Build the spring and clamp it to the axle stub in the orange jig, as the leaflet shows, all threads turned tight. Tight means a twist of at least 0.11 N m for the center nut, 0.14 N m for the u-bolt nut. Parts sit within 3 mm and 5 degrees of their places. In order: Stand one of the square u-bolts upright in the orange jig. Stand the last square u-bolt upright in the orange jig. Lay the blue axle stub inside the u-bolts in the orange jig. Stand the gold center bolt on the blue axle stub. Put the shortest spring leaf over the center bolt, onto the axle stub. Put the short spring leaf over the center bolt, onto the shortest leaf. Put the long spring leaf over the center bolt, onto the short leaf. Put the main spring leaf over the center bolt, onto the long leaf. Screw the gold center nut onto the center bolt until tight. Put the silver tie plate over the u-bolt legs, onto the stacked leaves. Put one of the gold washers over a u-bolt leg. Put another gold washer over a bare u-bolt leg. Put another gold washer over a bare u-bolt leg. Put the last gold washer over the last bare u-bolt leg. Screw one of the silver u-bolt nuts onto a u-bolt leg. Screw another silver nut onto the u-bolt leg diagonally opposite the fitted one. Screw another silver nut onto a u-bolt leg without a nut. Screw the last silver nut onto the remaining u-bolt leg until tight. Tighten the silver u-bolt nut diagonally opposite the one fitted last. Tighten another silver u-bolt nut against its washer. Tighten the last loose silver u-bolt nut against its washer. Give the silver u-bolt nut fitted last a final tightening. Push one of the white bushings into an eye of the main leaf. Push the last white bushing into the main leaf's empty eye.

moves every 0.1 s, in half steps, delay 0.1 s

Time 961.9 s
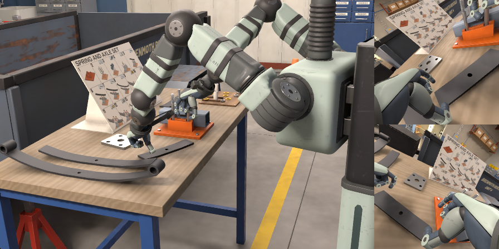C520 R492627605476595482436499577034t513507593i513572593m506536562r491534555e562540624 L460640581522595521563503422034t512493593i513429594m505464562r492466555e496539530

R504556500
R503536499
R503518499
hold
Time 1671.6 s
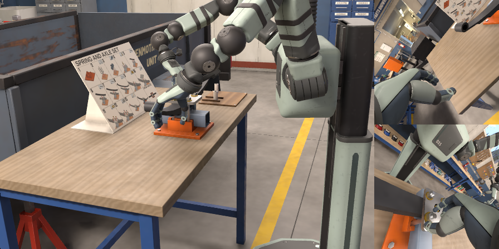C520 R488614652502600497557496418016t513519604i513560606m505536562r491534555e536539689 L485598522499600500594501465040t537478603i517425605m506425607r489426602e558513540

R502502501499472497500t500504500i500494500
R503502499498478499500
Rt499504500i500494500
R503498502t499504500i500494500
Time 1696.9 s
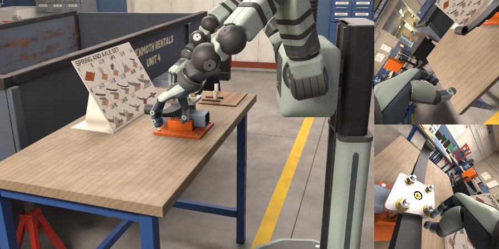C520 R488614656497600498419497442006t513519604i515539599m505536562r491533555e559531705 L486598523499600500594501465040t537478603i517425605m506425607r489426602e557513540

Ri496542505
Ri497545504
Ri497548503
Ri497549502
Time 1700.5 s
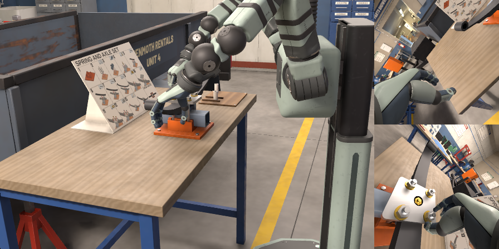C520 R487614653497600498419497441017t513519605i513561605m505537563r491534556e558531705 L485598522499600500594501465040t537478603i517425605m506425607r489426602e558513540

hold
R503496502
R503488507
R502476511
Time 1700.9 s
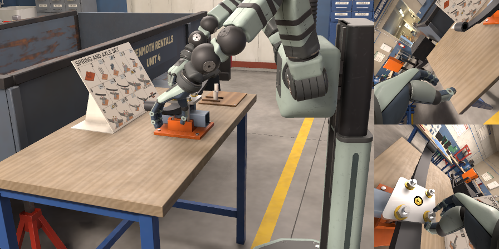C520 R487613653497600498420497441017t513519605i513560605m505537563r491534556e558531705 L485598522499600500594501465040t537478603i517425605m506425607r489426602e558513540

R503468514500502500500
R502464511
R501468503500496500500
R498476492500486500500
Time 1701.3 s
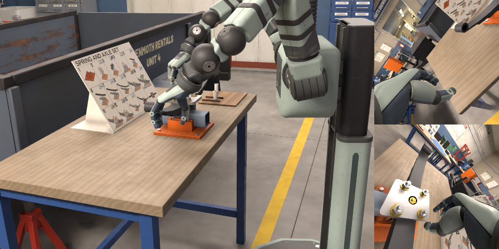C520 R487607655497600498419497441017t513519605i513560605m505537563r491534556e562529705 L485598522499600500594501465040t537478603i517425605m506425607r489426602e558513540

R494484472500468500500
R489488457500448500500
R486494444500432500500
R485500438500424500500
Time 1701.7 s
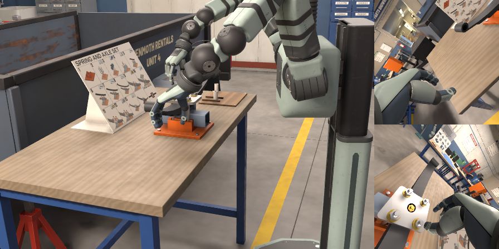C520 R485604649498600497439497421017t513519605i513560605m505537563r491534556e559529703 L485598522499600500594501465040t537478603i517425605m506425607r489426602e558513540

R486510444500432500500
R490518456500446500500
R496524473499468502500
R500522488499486502500
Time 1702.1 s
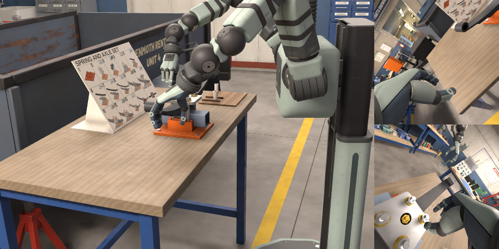C520 R482606638500600497480497402017t513519605i513560605m505537563r491534556e546533696 L485598522499600500594501465040t537478603i517425605m506425607r489426602e558513540

R503514499
R503506502
R502502501500500500500
hold
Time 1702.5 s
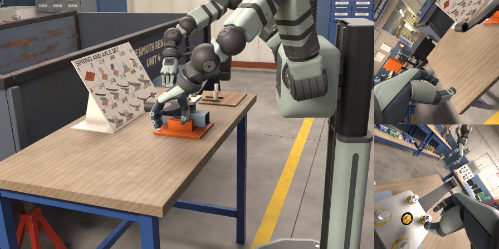C520 R482609637500600496483496401017t513519605i513560605m505537563r491534556e543534694 L485598522499600500594501465040t537478603i517425605m506425607r489426602e558513540

hold
hold
hold
R504508500
R504518500501500498500
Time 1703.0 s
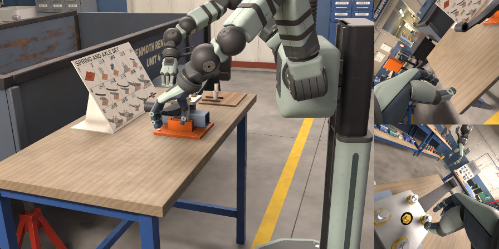C520 R482609637500600496483496401017t513519605i513560605m505537563r491534556e543535694 L485598522499600500594501465040t537478603i517425605m506425607r489426602e558513540

R503520502e490514505
R503514502e491514506
R504508500e496508502
R504502500e497504498
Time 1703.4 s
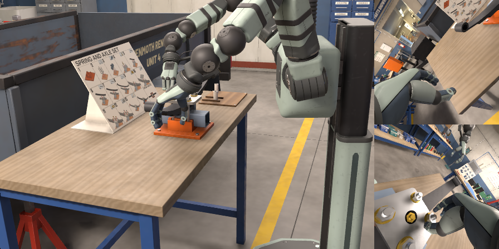C520 R483613637501600497483497401017t513519605i513560605m505537563r491534556e542536695 L485598522499600500594501465040t537478603i517425605m506425607r489426602e558513540

Re497502498
hold
hold
R502500501
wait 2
R502500501t500501500i500499500
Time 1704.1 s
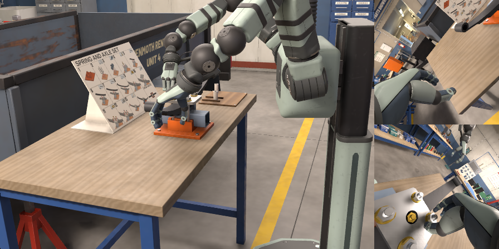C520 R483613637501600497483497401017t513519605i513560605m505537563r491534556e542537695 L485598522499600500594501465040t537478603i517425605m506425607r489426602e558513540

R500502500t500505500i500495500
hold
R502500501t500505500i500495500
Rt500505500i500495500
Rt500505500i500495500
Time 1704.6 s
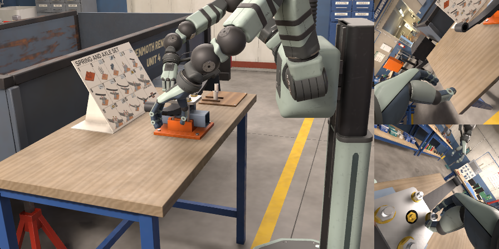C520 R483614637501600497483497401010t513523605i513556605m505537563r491534556e542537695 L485598522499600500594501465040t537478603i517425605m506425607r489426602e558513540

R502498501499502502500t500505500i500495500
Rt501507498i501493498m500500499
R502500501500506500500t502520492i503481492m500500497r500500498
R502500501500516500500t504531484i506470484
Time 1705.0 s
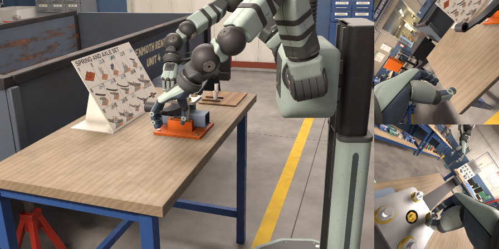C520 R483614637500600496483496402007t513525605i513554606m505537563r491534556e542537695 L485598522499600500594501465040t537478603i517425605m506425607r489426602e558513540

R503500499500542500500t504533483i507469483m500500497r500500497
R501498498500564500500t505533483i507468483m500500497
R503498499500548500500r500500498
R502498501m500500497r500500498
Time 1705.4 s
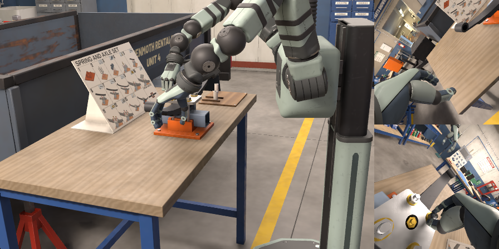C520 R483614637499600497456497410005t512527604i513552605m505537559r491534553e545535697 L485598522499600500594501465040t537478603i517425605m506425607r489426602e558513540

Ri507468482r500500498
hold
Rm500500498r500500498
hold
hold
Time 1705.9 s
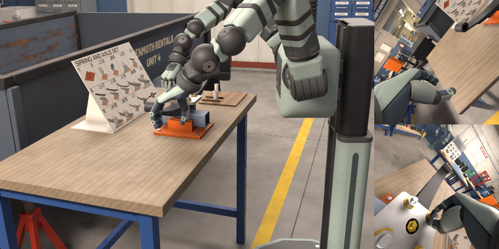C520 R483614637499600497449497414005t511527604i513552605m505537555r491534550e546534697 L485598522499600500594501465040t537478603i517425605m506425607r489426602e558513540

R500498500500526500500m500500498r500501498
R500498500500546500500
R502498501499536502500
hold
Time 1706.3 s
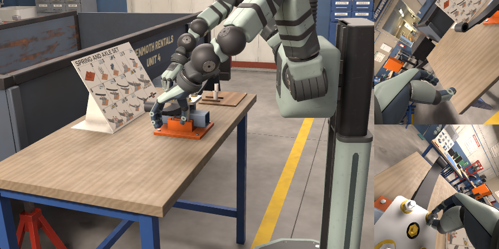C520 R483614637499600498433497426005t511527604i513552605m505537553r491535548e547532696 L485598522499600500594501465040t537478603i517425605m506425607r489426602e558513540

Rt507533483m500501499r500501499
hold
hold
hold
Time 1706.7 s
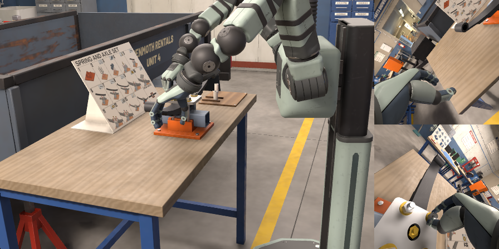C520 R482614637498600497432497427005t511527604i513552605m505538552r491536547e548532696 L485598522499600500594501465040t537478603i517425605m506425607r489426602e558513540

hold
R500498500500538500500
R500498500500568500500
R503498499500552500500
R502498501500520500500
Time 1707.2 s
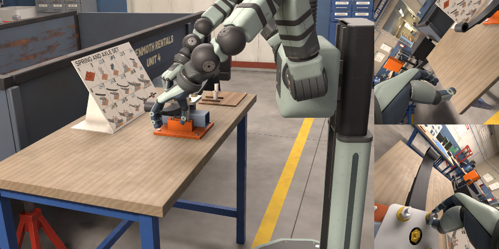C520 R482614637498600498416497446005t512527604i513552605m505538552r491536547e549529692 L485598522499600500594501465040t537478603i517425605m506425607r489426602e558513540

hold
hold
Rt508533483i506469483
R502498501
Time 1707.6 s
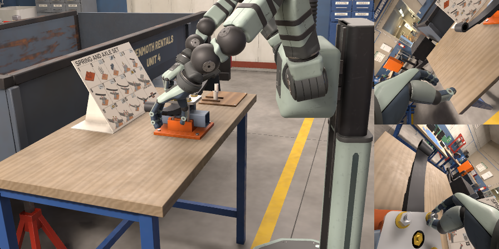C520 R482614637498600498411497454005t511527604i513552605m505538552r491536547e549528690 L485598522499600500594501465040t537478603i517425605m506425607r489426602e558513540

hold
R502498501500504500500
R502498501500522500500
R502498501500534500500
R502498501500524500500
R502498501
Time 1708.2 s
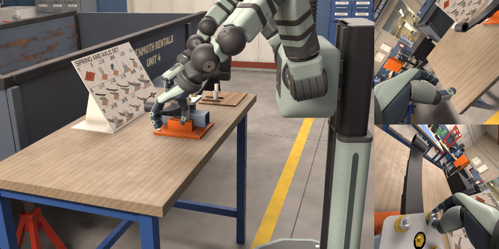C520 R482614637498600499407497463005t512527604i514552605m505538552r491536547e549526687 L485598522499600500594501465040t537478603i517425605m506425607r489426602e558513540

R502498501
Rt509533483i506469483
hold
hold
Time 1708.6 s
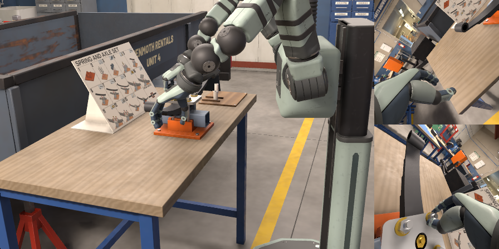C520 R482614637498600499405497469005t511527604i514552605m505538552r491536547e549525685 L485598522499600500594501465040t537478603i517425605m506425607r489426602e558513540

hold
R502498501500524500500
R502498501500544500500
R503498499501534503500
